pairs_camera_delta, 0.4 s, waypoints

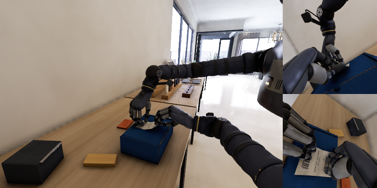R 10 122 635, 9 93 35, -70 31 -65, 11, tips 15 33 124, 21 59 125, 4 60 125, -12 61 122, -28 63 109. L 76 116 591, -74 47 48, 53 85 -2, 1, tips 15 -39 123, 21 -55 125, 4 -56 124, -12 -55 120, -28 -54 110. Base. Camera 1228, 0 -96 -26

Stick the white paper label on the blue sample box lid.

R: position x=+0 y=+5 z=+2 rotation rx=+0.3 ry=+0.2 rz=-0.4 grip=+4 thumb thumb_x=+0 thumb_y=+0 thumb_z=+0 index index_x=+1 index_y=+6 index_z=+2 middle middle_x=+0 middle_y=+3 middle_z=+2 ring ring_x=+0 ring_y=+0 ring_z=+0 little little_x=+0 little_y=+0 little_z=+0 | L: position x=-1 y=+1 z=+1 rotation rx=-6.8 ry=+3.7 rz=-13.7 grip=+28 thumb thumb_x=+0 thumb_y=+18 thumb_z=+1 index index_x=+0 index_y=-11 index_z=+1 middle middle_x=+0 middle_y=-10 middle_z=+1 ring ring_x=+0 ring_y=-13 ring_z=+1 little little_x=+0 little_y=-12 little_z=+0 | base forward=+0 left=+0 turn_left=+0.0
